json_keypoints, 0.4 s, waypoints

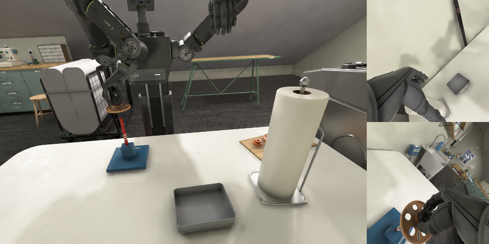R 430 -74 279, 0 0 -100, 12 -99 0, 29, tips 13 19 105, 20 59 105, 5 61 106, -8 33 55, -18 33 50. L 495 281 498, 0 0 -100, -100 0 0, 81, tips 13 10 103, 18 -89 104, 3 -90 105, -11 -90 102, -24 -88 86. Base. Camera 1049 159 487, -89 2 -45, 5 100 -4
{"right": {"points": [429.8, -73.8, 398.7, 427.3, -50.0, 278.6, 432.9, -98.4, 278.8], "thumb": [12.9, 18.8, 104.9], "index": [19.7, 59.4, 105.5], "middle": [5.0, 60.9, 105.8], "ring": [-8.1, 33.5, 55.5], "little": [-17.5, 33.0, 49.9]}, "left": {"points": [495.6, 281.0, 618.4, 445.1, 280.8, 498.5, 545.7, 280.9, 498.3], "thumb": [12.6, 10.3, 103.3], "index": [17.7, -89.0, 104.3], "middle": [3.3, -89.5, 105.2], "ring": [-10.6, -90.1, 102.1], "little": [-23.7, -87.9, 85.7]}, "base": [0.0, 0.0, 0.000]}

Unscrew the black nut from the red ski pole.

{"right": {"points": [430.3, -74.2, 398.9, 427.5, -60.4, 278.8, 433.3, -89.5, 278.9], "thumb": [12.9, 24.7, 104.2], "index": [19.9, 55.4, 104.7], "middle": [4.9, 55.9, 105.0], "ring": [-8.1, 33.4, 55.4], "little": [-17.4, 33.0, 50.0]}, "left": {"points": [495.3, 280.3, 618.6, 444.9, 280.1, 498.6, 545.5, 280.2, 498.6]}, "base": [-0.6, -0.2, 0.000]}
